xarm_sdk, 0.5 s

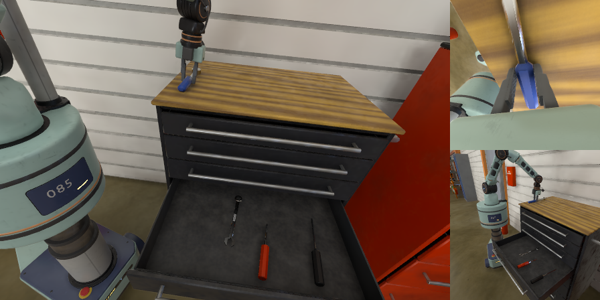R 280 432 403, -10 -3 -99, 96 27 -11, 27. Camera 653 -190 658, -26 75 -60, 92 38 8
arm.set_servo_cartesian([280.0, 431.8, 403.2, -173.9, 0.1, 105.8])
arm.set_gripper_position(283)

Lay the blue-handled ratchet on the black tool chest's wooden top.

arm.set_servo_cartesian([280.2, 431.9, 403.8, -173.9, 0.0, 105.8])
arm.set_gripper_position(412)
